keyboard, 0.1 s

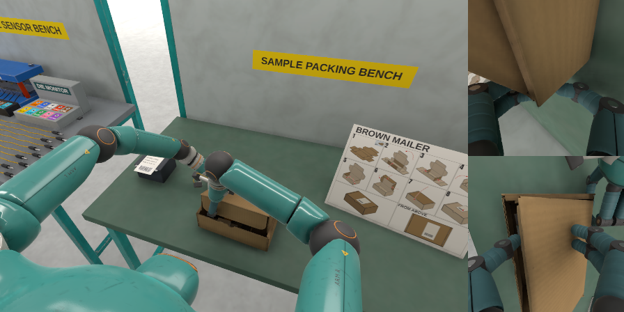R -55 640 526, -6 95 32, 36 -28 89, 68, tips 0 -42 142, 12 41 142, -12 44 143. L -26 714 659, 73 68 -9, -58 68 45, 21, tips 0 20 129, 12 -18 130, -12 -19 131. Base. Camera 752, -1 65 76, 100 1 0

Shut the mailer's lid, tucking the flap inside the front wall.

R> a1 x15 middle 0 -1 -1 L> x1
